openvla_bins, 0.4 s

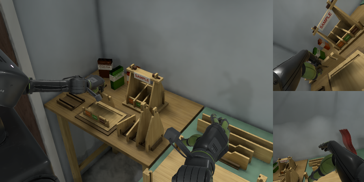R 166 106 815, -15 -5 99, 83 -55 10, 96, tips 15 -12 123, 21 106 124, 4 106 125, -13 107 122, -28 104 102. L -187 4 1500, -3 47 88, -58 71 -40, 2, tips 15 -37 124, 24 -54 126, 6 -55 125, -10 -42 56, -22 -42 51. Base. Camera 1027, -4 -80 -60

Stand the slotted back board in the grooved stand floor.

129 128 128 128 128 128 255 128 128 128 128 128 128 128 128 128 128 128 128 128 128 128 152 153 126 145 135 121 0 128 128 128 128 128 128 128 128 128 128 128 128 128 128 128 128 128 128
